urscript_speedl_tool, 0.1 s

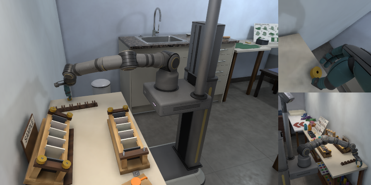R -419 510 976, 0 100 0, -51 0 86, 36, tips 13 15 105, 20 63 106, 5 63 105. Base. Camera 540, 0 44 90, 100 -1 0

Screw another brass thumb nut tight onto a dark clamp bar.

speedl(in_tool([-0.002, 0.008, 0.032, 0.00, 0.00, 0.00]), a=5)
rq_move(170)
set_thumb([0.001, 0.019, 0.000])
set_index([0.000, -0.024, 0.000])
set_middle([0.000, -0.022, 0.000])
set_base([0.000, 0.000, 0.00])
